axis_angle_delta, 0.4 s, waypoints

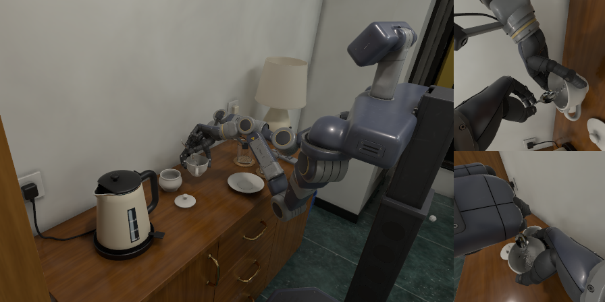R 584 119 893, -55 53 -64, 70 72 -1, 77, tips 15 1 125, 21 93 126, 4 92 126, -12 90 122, -28 91 109. L 587 156 971, 34 74 -59, -93 33 -12, 2, tips 15 -37 125, 24 -54 126, 6 -54 125, -10 -42 57, -22 -42 51. Camera -128 932 1529, 51 -72 -47, -79 -61 8

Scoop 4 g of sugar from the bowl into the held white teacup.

right position: 0.0 0.0 0.0; gripper: 6.2; thumb: 0.2 1.2 0.1; index: 0.0 -1.1 0.1; middle: 0.0 0.0 0.0; ring: 0.0 0.0 0.0; little: 0.0 0.1 -0.1
left position: -0.1 -0.9 0.5; rotation: 0.87 -0.35 -0.34 10.1; gripper: 0.0; thumb: 0.1 -0.8 -0.2; index: -0.1 0.4 -0.1; middle: 0.0 0.3 -0.1; ring: 0.0 0.1 0.0; little: 0.1 0.1 0.0
